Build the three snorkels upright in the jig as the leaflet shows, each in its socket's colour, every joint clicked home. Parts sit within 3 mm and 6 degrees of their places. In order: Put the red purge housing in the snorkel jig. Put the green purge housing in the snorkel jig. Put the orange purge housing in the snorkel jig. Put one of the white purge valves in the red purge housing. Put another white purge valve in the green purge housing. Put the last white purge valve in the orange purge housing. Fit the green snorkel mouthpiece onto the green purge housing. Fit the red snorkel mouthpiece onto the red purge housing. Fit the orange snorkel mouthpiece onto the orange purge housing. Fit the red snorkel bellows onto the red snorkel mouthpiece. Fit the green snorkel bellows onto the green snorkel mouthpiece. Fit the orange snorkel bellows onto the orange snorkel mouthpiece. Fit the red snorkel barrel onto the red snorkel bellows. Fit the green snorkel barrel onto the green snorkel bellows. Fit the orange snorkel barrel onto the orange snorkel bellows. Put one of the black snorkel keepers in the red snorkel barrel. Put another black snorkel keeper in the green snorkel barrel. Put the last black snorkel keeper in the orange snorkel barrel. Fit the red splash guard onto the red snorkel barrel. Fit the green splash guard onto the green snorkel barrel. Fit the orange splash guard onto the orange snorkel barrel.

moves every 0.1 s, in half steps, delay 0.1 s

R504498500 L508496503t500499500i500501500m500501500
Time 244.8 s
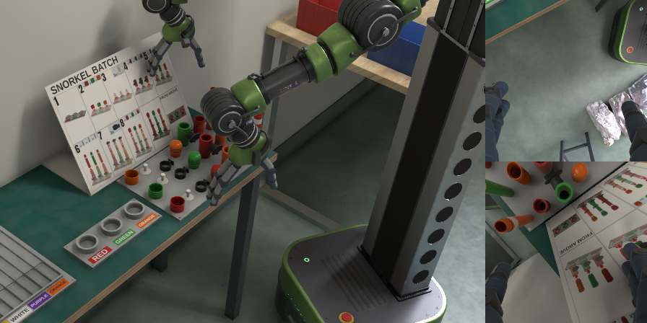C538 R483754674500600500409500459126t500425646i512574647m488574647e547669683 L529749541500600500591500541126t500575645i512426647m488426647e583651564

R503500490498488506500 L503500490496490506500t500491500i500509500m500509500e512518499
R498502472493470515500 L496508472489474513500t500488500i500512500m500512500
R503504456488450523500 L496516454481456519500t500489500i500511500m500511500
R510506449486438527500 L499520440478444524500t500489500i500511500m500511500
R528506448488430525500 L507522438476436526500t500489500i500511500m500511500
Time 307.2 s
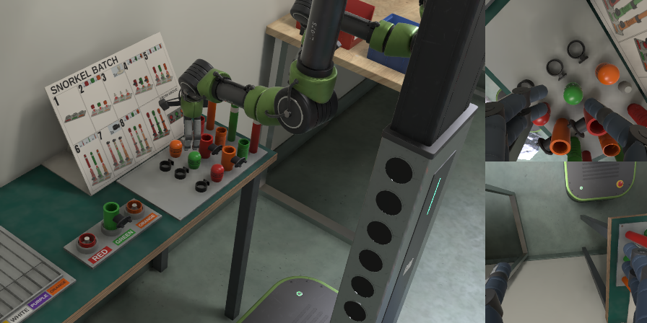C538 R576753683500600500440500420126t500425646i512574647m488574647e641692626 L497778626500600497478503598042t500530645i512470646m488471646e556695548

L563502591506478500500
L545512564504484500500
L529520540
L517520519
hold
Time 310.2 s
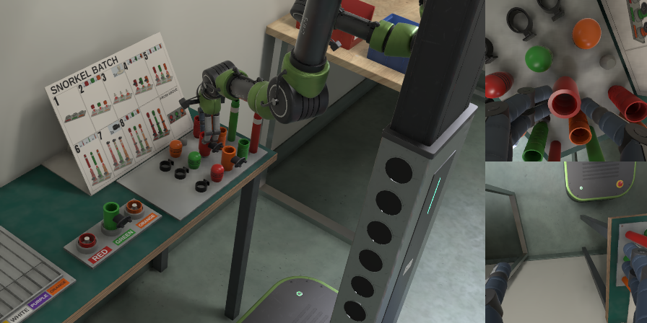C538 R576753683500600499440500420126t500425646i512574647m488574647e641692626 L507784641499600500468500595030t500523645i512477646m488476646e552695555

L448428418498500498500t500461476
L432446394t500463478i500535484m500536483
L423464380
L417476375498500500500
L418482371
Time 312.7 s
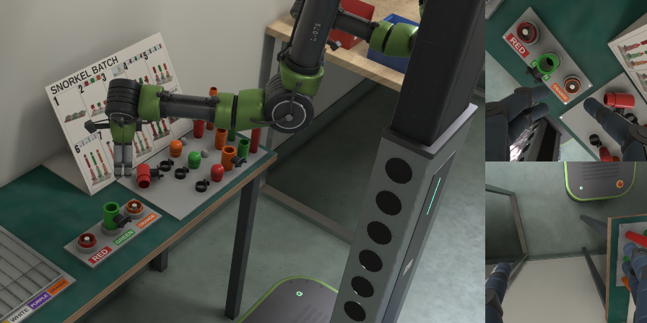C538 R576753683500600500440500420126t500425646i512574647m488574647e641692626 L459762571499600496490503599042t500531646i512471647m488471646e547695549

L510496533505596510500
L510496533505596512500
L508496531507596515500
L510496531507594519500
L508496529506594523500
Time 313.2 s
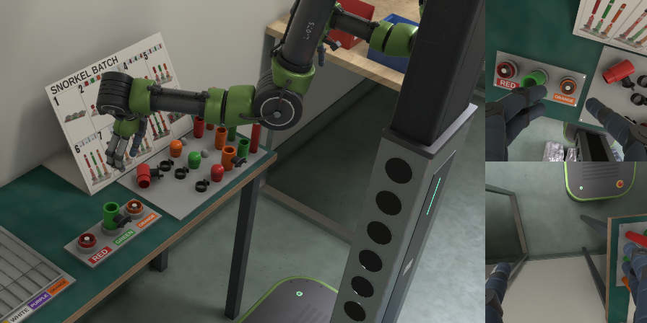C538 R576753683500600500440500420126t500425646i512574647m488574647e641692626 L460762577490600502550503587045t500532646i512469647m488469646e542694550

L510496531506592527500
L510498529506592529500
L510498529504592530500
L510498529502592532500
L508498531500592530500
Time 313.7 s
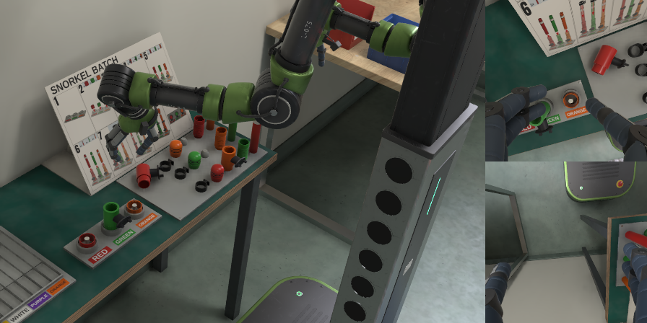C538 R576753683500600500440500420126t500425646i512574647m488574647e641692626 L461761583479597515589513543045t500532646i512469647m488469646e542694551

L508498531496592528500
L508498531492592525500
L508498531488592525500
L508498533486594523500
L506496533483594517500
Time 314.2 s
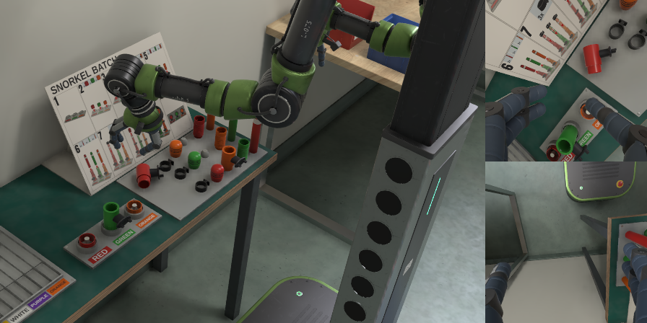C538 R576753683500600500440500420126t500425646i512574647m488574647e641692626 L462761589474593527594531485045t500532646i512469647m488469646e543694553

L506496533479594512500
L506496533475592510500
L505496535473592506500
L505496535472592504500
L503496534470592498500
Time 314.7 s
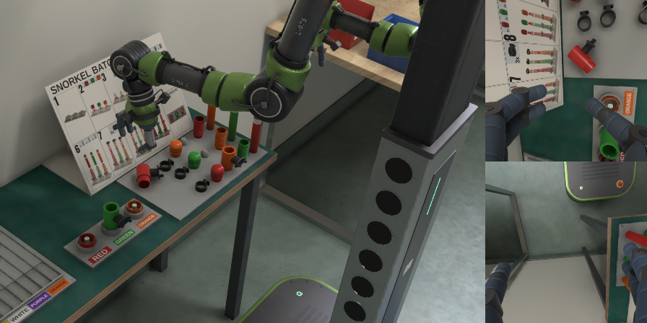C538 R576753683500600500440500420126t500425646i512574647m488574647e641692626 L463761596483594528564532430045t500532646i512469647m488469646e540693556

L505498535468590494500
L503496534467590487500
L503496534465588483500
L503496534465588479500
L505498535466588477500
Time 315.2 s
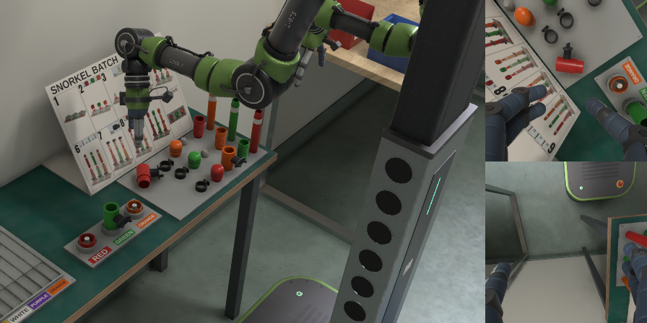C538 R576753683500600500440500420126t500425646i512574647m488574647e641692626 L464761601499599516518516403045t500532646i512469647m488469646e533691564

L506498533468588475500
L506498533470588476500
L506496533474590478500
L507496535477592482500
L507498535481594485500
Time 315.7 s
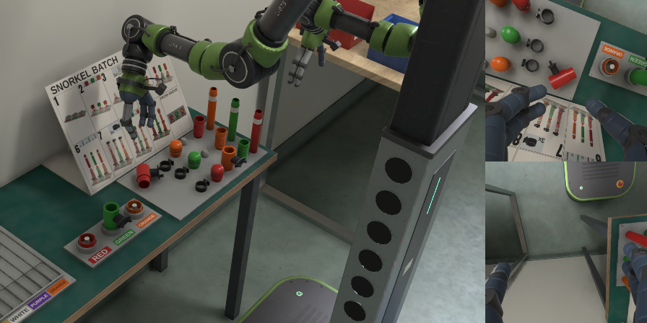C538 R576753683500600500440500420126t500425646i512574647m488574647e641692626 L465761608516598487457495410045t500532646i512469647m488469646e526686575

L509500535485594489500
L508502533488592493500
L508512525492576497500
L505520518496556500500
L505520510498534500500
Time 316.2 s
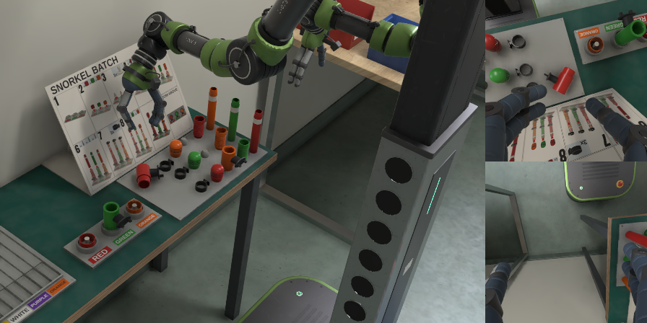C538 R577753683500600499440500420126t500425646i512574647m488574647e641692626 L466761614510594468413493451045t500532646i512469647m488469646e531687578

hold
hold
hold
L502500498
hold
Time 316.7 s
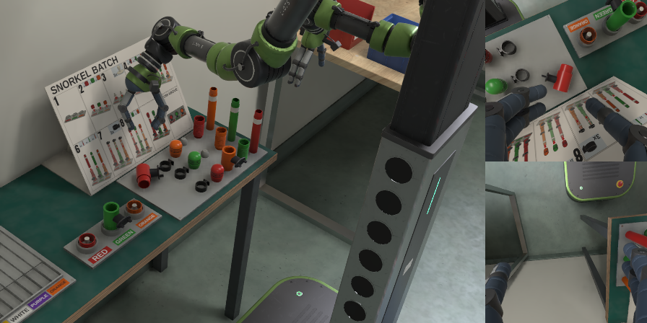C538 R576753683500600499440500420126t500425646i512574647m488574647e641692626 L466764616505594466407492465045t500532646i512469647m488469646e533688577

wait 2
R502504498 L500504498
R500514498e498516500 L500516498e498514502
R500532498e498534500 L500532498e498532502
R500552498e498550502 L502552498e498548504
R502564498e498558502 L502564498e496554504
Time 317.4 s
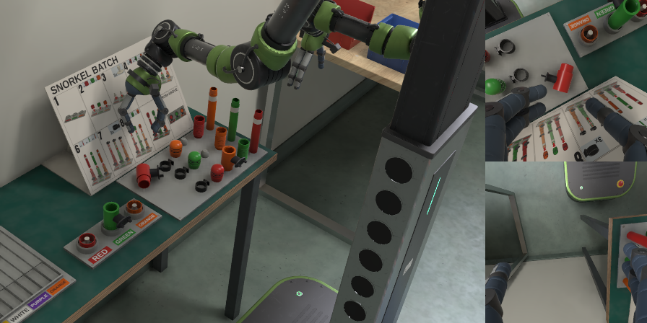C538 R576756683500600499440500420126t500425646i512574647m488574647e641694626 L466767615505594466407492464045t500532646i512469647m488469646e533689577

R502566500e498558500 L502566500e496556506
R502562500e498558500 L500562500e496556504
R502558498e498558500 L500556500e498556502
R500556498e498558500 L500556498e498558502
R500552498e500558500 L502550498e500558500
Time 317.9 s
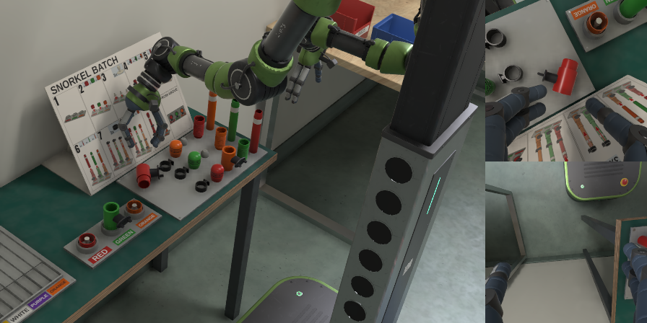C538 R577767683500600499440500420126t500425646i512574647m488574647e641705626 L466778616505594466407492464045t500532646i512469647m488469646e532700577

R500540498e500554500 L502540498e502556498
hold
hold
hold
hold
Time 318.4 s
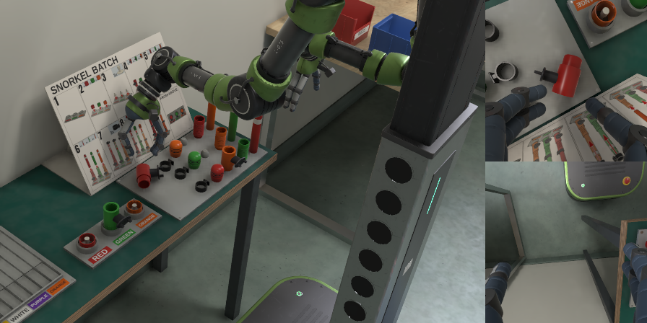C538 R576774683500600500440500420126t500425646i512574647m488574647e641713626 L466785616505594466407492464045t500532646i512469647m488469646e533709577

hold
L502502494
L503506492
L503522490
L503538492
L502556494
L500562498
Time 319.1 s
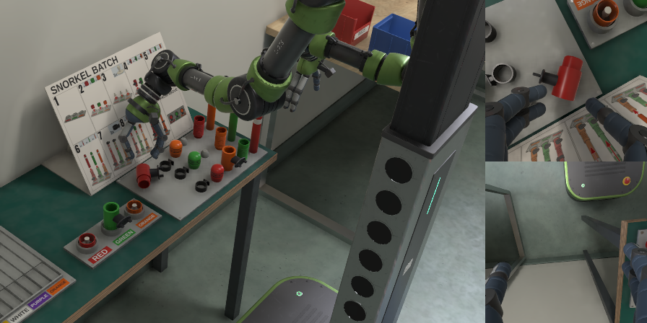C538 R576775683500600499440500420126t500425646i512574647m488574647e641713626 L467787615505594466407492464045t500532646i512469647m488469646e533709577

L500560500
L500550500
L500532500
L502518498
L502506498
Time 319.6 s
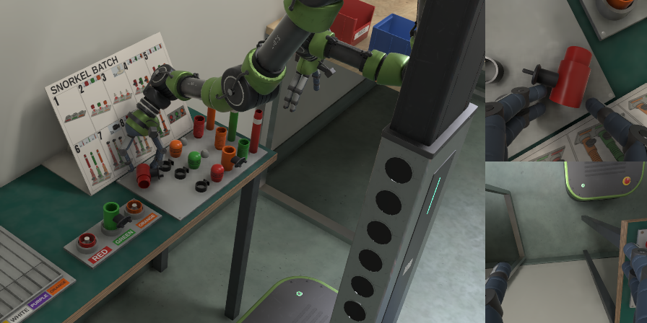C538 R576775683500600499440500420126t500425646i512574647m488574647e641713626 L466798615505594466407492464045t500532646i512469647m488469646e529706581

hold
hold
Lt500495500i500504500m500504500
Li500505500m500510500
Lt500495500i500505500
Lt500494500i500505500m500504500
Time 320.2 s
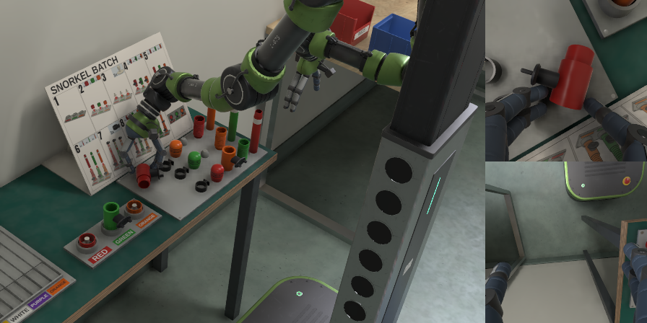C538 R576775683500600499440500420126t500425646i512574647m488574647e641713626 L467799615505594466407492464039t500528646i512472647m488472646e529706582

Li500505500m500503500
Lt500499500i500501500m500500501
Lt500494498i500505499m500504499
Lt500489496i500509497m500508498
L500496498t500485494i500512496m500511496
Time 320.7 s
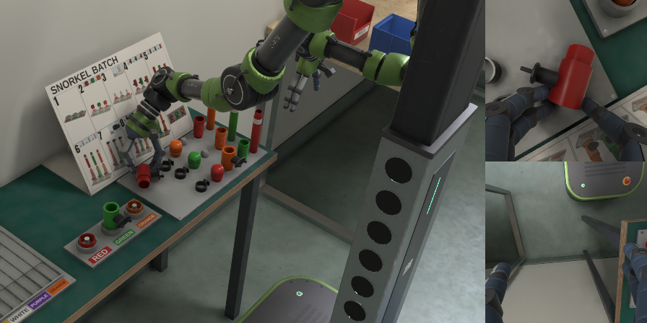C538 R576775683500600499440500420126t500425646i512574647m488574647e641713626 L467799615505594466407492464031t500525646i512474647m488478647e529706582

L500480498t500487495i500513496
L502464498t500488496i500516495m500506498
L502450498t500490497i500518495
L504446498502498502500
L512450499509486513500
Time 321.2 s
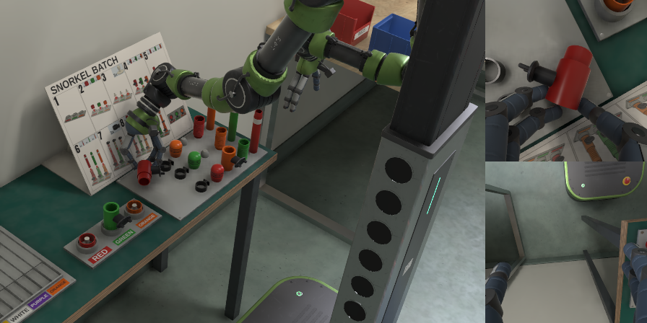C538 R576775683500600499440500420126t500425646i512574647m488574647e641713626 L466795615505594466407492464022t500520644i512473647m488490643e530707579

L522456500518476523500
L530464498525466534500
L532468496529462538500
L531470494531460542500
L527474492533460543500
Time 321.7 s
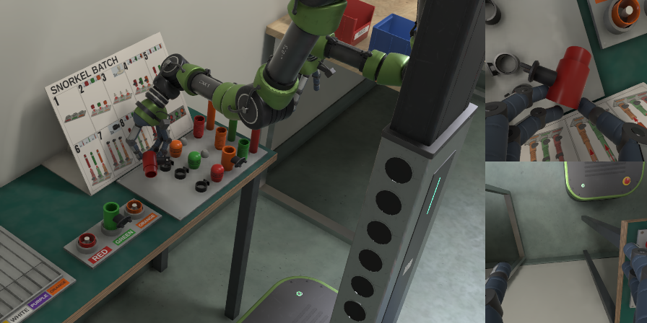C538 R576775683500600499440500420126t500425646i512574647m488574647e641713626 L470787615495597477415484450021t500520644i512473647m488490643e539712571

L523476490535462543500
L521480488537462543500
L519482485537464543500
L515484481537464545500
L514486479537466545500
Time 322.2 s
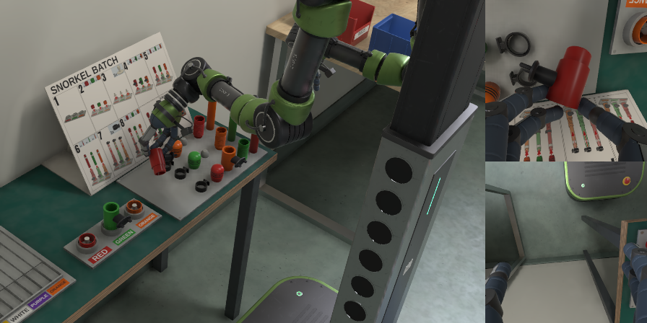C538 R576775683500600499440500420126t500425646i512574647m488574647e641713626 L473783614474596494434477428021t500520644i512473647m488490643e548715560

L514488475539468545500
L512490473539468545500
L512492469541470545500
L511494465541470545500
L513496463543472543500
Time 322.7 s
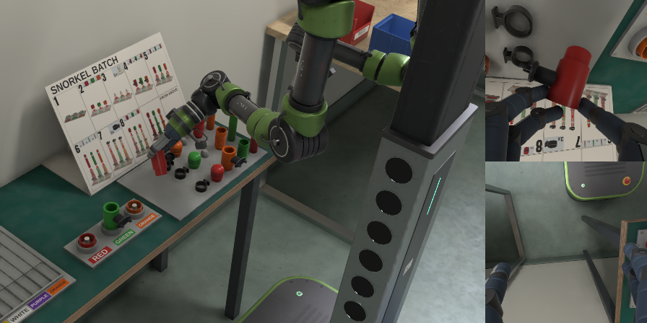C538 R576775683500600499440500420126t500425646i512574647m488574647e641713626 L475781610444582508461483410021t500520644i512473647m488490643e556716549

L513498459543474543500
L513500457545474544500
L514504453545476546500t500491498i500519494
L516508451545476544500
L516510451543478541500
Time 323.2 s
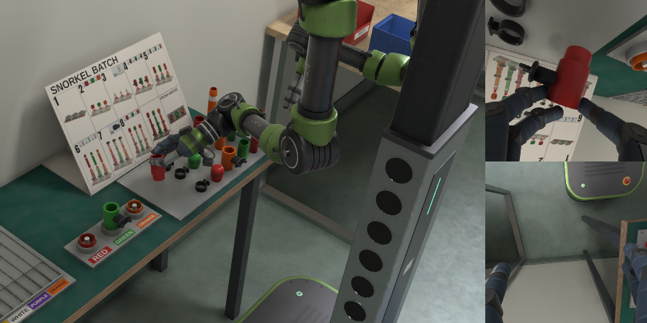C538 R576775683500600499440500420126t500425646i512574647m488574647e641713627 L477780603421559517480501402021t500520644i512473647m488490643e561715539

L516512455539482537500
L511522467528488526500
L508530481i500517495m500499501
L503528492t500491498
Li500516496
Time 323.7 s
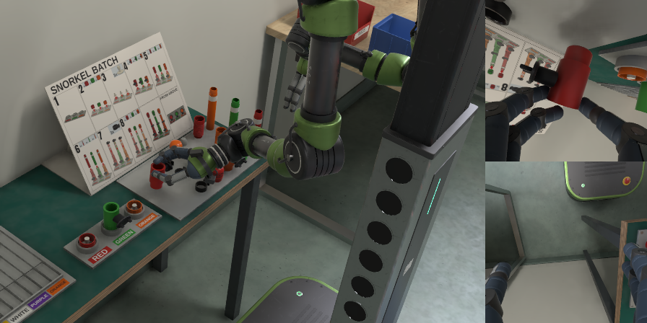C538 R576774683500600500440500420126t500425646i512574647m488574647e641713627 L479783595409536518488520403022t500521645i512474646m488490643e562715535

hold
Lt500492498i500513497m500499501
Lt500494498i500511497m500497501
Lt500496499i500510497m500496501
Lt500498499i500508498m500495501
L498502498500498494500
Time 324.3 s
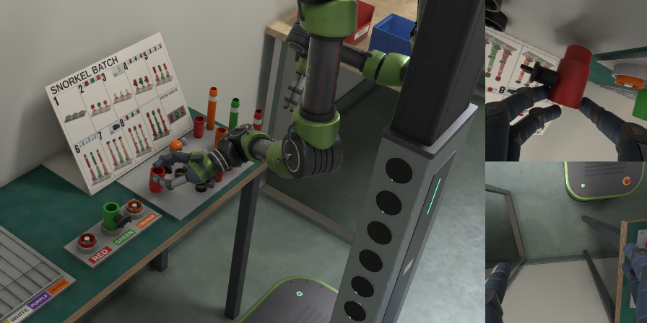C538 R576775683500600500440500420126t500425646i512574647m488574647e641713626 L479785595408535518489521403024t500522645i512474647m488487644e561715536

L494504498503498488500t500494498i500510497m500499500
L492508497503500486500t500489497i500513497m500504499
L494510498503500488500t500486496i500515496m500507498
L496510498i500516496
L500510500t500488496i500516496
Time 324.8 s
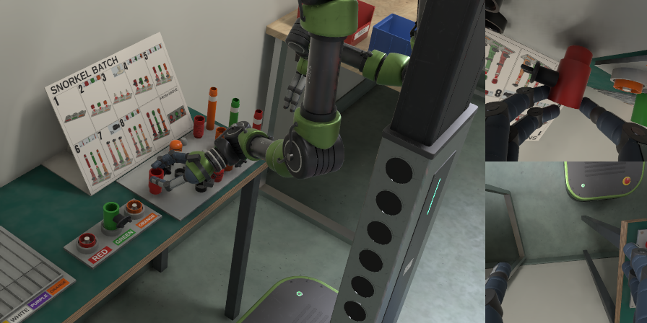C538 R576775683500600499440500420126t500425646i512574647m488574647e641713627 L478786595410540518490522403025t500522645i512475646m488486645e562715536

L500508500t500492497i500514496m500499500
Lt500495499i500512497m500496502
Lt500498500i500510498m500494502
Lt500498500i500509498
Li500508498m500496501
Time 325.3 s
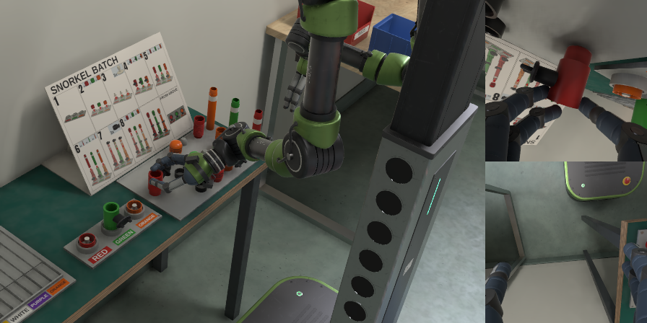C538 R576775683500600500440500420126t500425646i512574647m488574647e641713626 L478788595411542518491523403024t500522645i512474647m488487645e562715536

Lt500498499i500506498m500497501
Li500504499
Lt500499500i500501500m500501500
Lt500500501i500499500m500501499
Lt500502500i500498500m500499499
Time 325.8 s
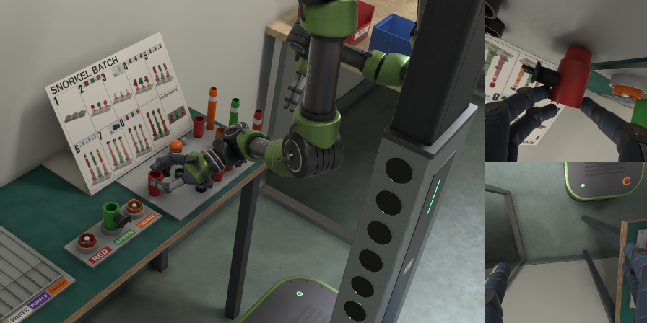C538 R576775683500600500440500420126t500425646i512574647m488574647e641713627 L478788595411542518491523403028t500524646i512474647m488483646e562715536

Lt500503500i500497500m500497500
Lt500504499i500496500m500495500
Lt500509500i500492500m500486501
Li500495499m500487501
Lt500505500i500498500
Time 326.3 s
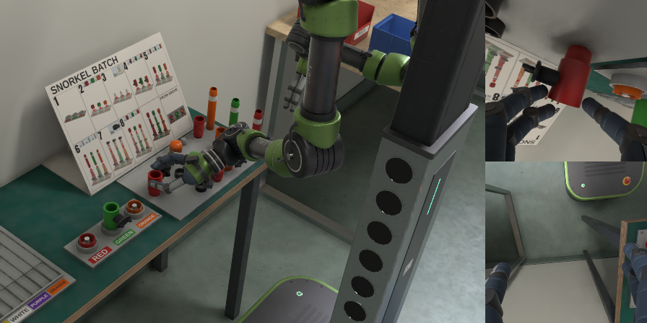C538 R576775683500600500440500420126t500425646i512574647m488574647e641713627 L478788595411542518491523403038t500529646i512469647m488479645e562715536

Lm500495501
L502498498i500501500
L510492497
L521486494m500499500
L533474492
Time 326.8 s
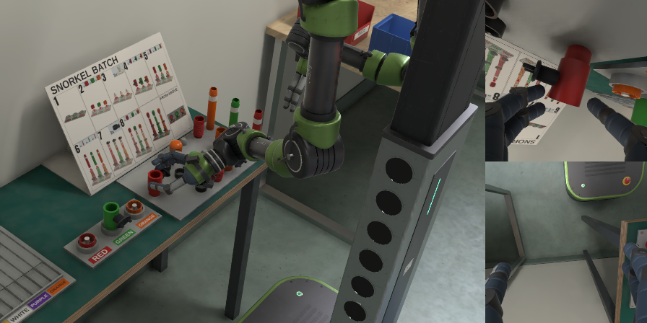C538 R576775683500600499440500420126t500425646i512574647m488574647e641713627 L478788595411542518491523403049t500534646i512467647m488468647e562715536

L543466489
L549462490
L547462488
L535464493
L519466493502498498500
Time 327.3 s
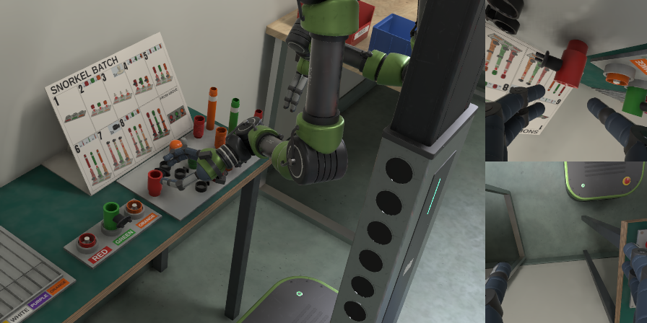C538 R576775683500600500440500420126t500425646i512574647m488574647e641713627 L485782593411542518491523403049t500534646i512468647m488468647e563714529

L505478490511484493500
L493490481521468486500
L488502477530452480500
L488508475536446479500
L490510477538442479500
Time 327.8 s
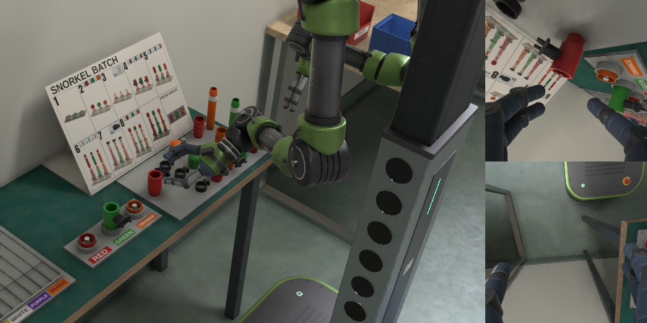C538 R576775683500600500440500420126t500425646i512574647m488574647e641713627 L486779590412547509508533406049t500534646i512468647m488468647e564713528

L494512477538442479500
L493510481536440479500
L495512484536440479500
L497512488536440479500
L499512490536440479500
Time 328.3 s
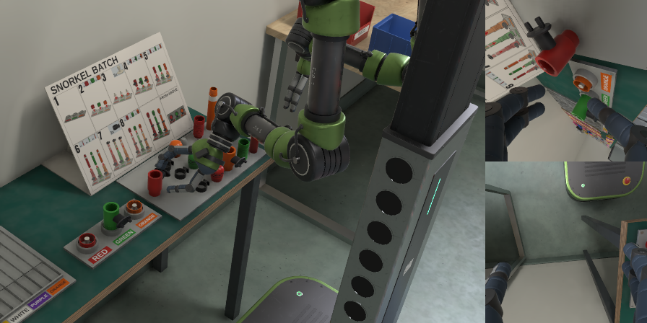C538 R576775683500600500440500420126t500425646i512574647m488574647e641713626 L485781586420559489547550427049t500534646i512468647m488468647e565714534

L500510494534440479500
L500510498534440479500
L500510502534440479500
L498508506534440479500
L497506508534440477500
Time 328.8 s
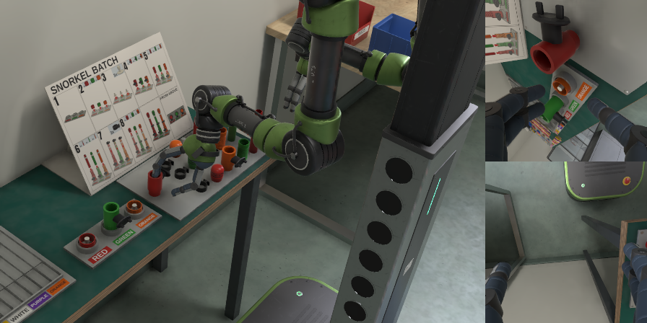C538 R576775683500600500440500420126t500425646i512574647m488574647e641713626 L485784585437573475576554464049t500534646i512468647m488468647e563715541

L497504512534440477500
L495502514534442477500
L493500517534442477500
L490498519534442475500
L488494523536442475500
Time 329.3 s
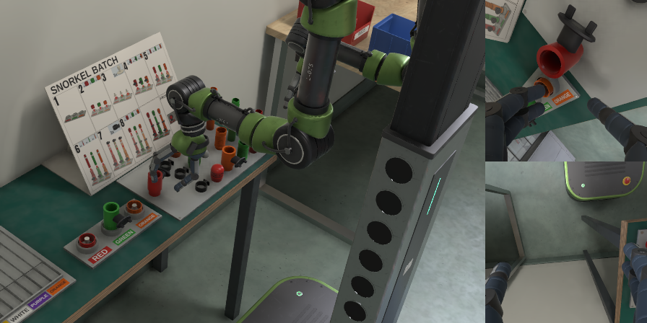C538 R576775683500600499440500420126t500425646i512574647m488574647e641713626 L485785587460587472589544508049t500534646i512468647m488468647e558716547

L484492525536442473500
L480488527536442473500
L476484526536444473500
L472478526536446473500
L468474522536448473500
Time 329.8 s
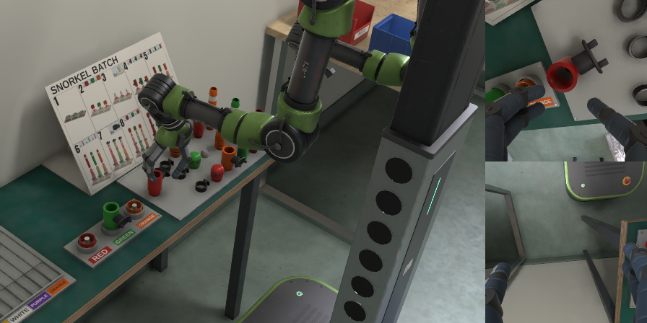C538 R576775683500600499440500420126t500425646i512574647m488574647e641713626 L482784592483597482586524546049t500534646i512468647m488468647e551716551

L468474520534454475500
L475484512525468482500
L485496507
L496504502
hold
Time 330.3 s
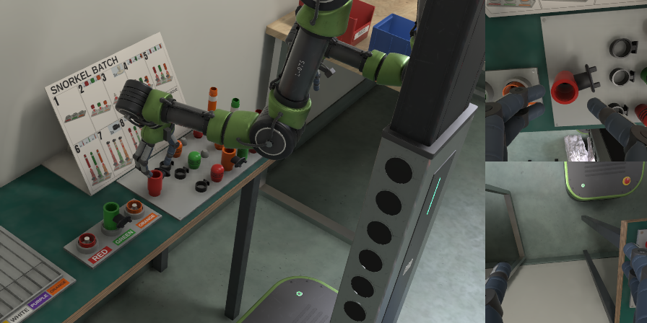C538 R576775683500600500440500420126t500425646i512574647m488574647e641713626 L477781596500600499572501570049t500534646i512468647m488468647e545715553

hold
hold
hold
L500512500500496500500t500497500i500501500m500501500
L500526500500494502500t500492498i500505499m500505499
L500534500t500497499i500502500m500502500
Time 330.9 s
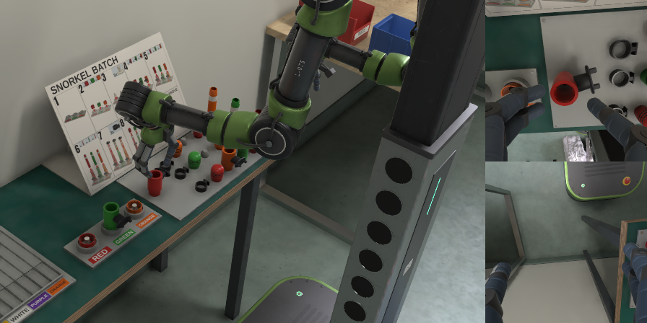C538 R576775683500600500440500420126t500425646i512574647m488574647e641713626 L477782596501600500571500571048t500533646i512468647m488468647e544715553

L500534500t500492498i500507499m500507499
L500526500t500502501i500500501m500500501
Lm500499500
Li500498500
Li500499500
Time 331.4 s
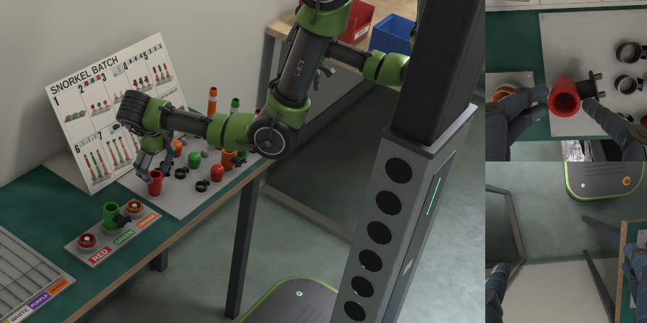C538 R576775683500600500440500420126t500425646i512574647m488574647e641713626 L477788596500600500569500572040t500529645i512471647m488472647e544715553

hold
hold
L502498498t500495500i500509500m500508500
L502496498i500505500m500510500
Lt500495500i500505500m500506500
L502490500502500500500t500495500i500505500m500505500
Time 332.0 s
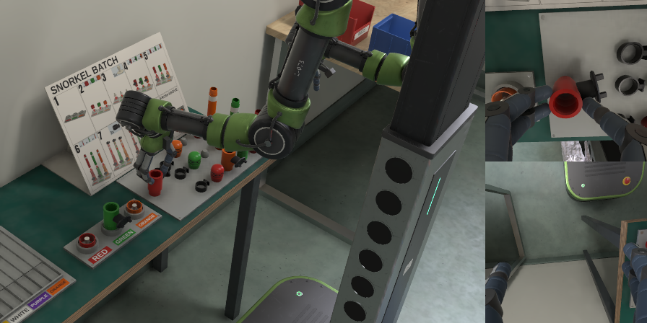C538 R576775683500600500440500420126t500425646i512574647m488574647e641713626 L477788596500600500569500572033t500527646i512476647m488477647e544715553

L502472500505500508500t500492498i500506499m500505499
L502448496511502517500t500480492i500515495m500515495
L494432479514516529500t500470485i500523490m500523490
L483426461511534535500t500472487
L472436442507552543500i500524490m500524490
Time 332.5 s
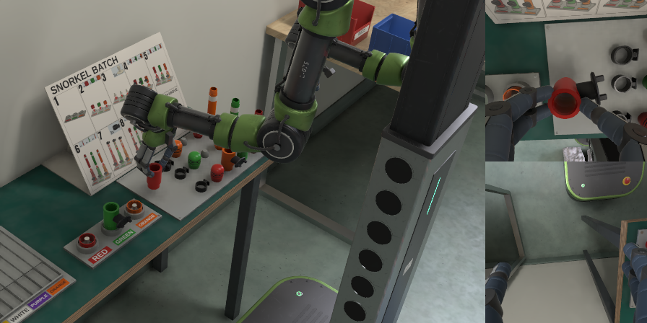C538 R576775683500600499440500420126t500425646i512574647m488574647e641713626 L476781595491599505571503570027t500522644i512477647m488478646e549716551

L463448431500564548500t500468484i500529488m500529488
L458458423490570551500t500464480i500533485m500533485
L454464418482572551500t500461476i500536482m500535482
L454466416472574548500m500535483
L452468416467574544500t500462477
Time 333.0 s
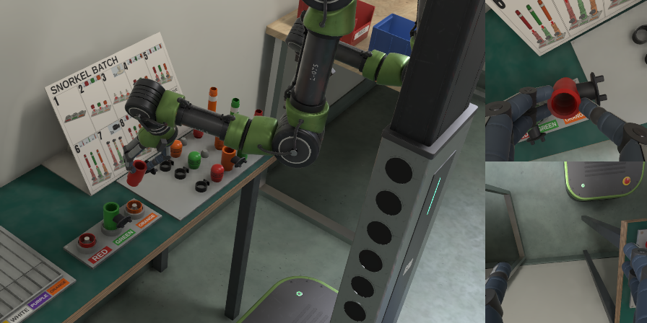C538 R576775683500600499440500420126t500425646i512574647m488574647e641713626 L469772583467593512588526540027t500522644i512478646m488478646e556716549

L450468414459574535500
L447472412452574526500
L445476409448574518500
L445484409447576512500
L445492409448576500500
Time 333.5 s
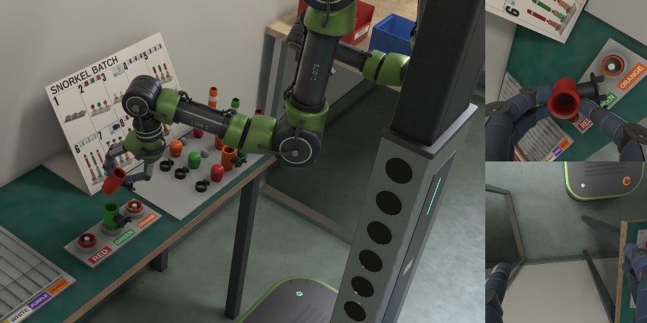C538 R576775683500600500440500420126t500425646i512574647m488574647e641713627 L457766565451587510584550480027t500521644i512478646m488478646e555716549

L445504411449576490500
L444516415456576477500
L444530419463572465500
L449542428474566450500
L457548438483556440500
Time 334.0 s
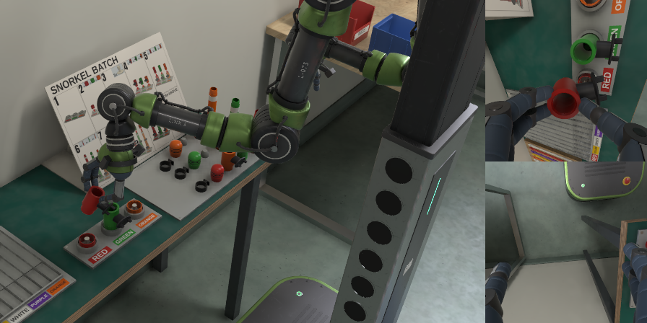C538 R576775683500600500440500420126t500425646i512574647m488574647e641713626 L448768551461592506567533434026t500521644i512478646m488478646e543715550

L469548458490540443500
L482542475495526456500
L495528488498512472500
hold
Lt500464480i500534483m500534483
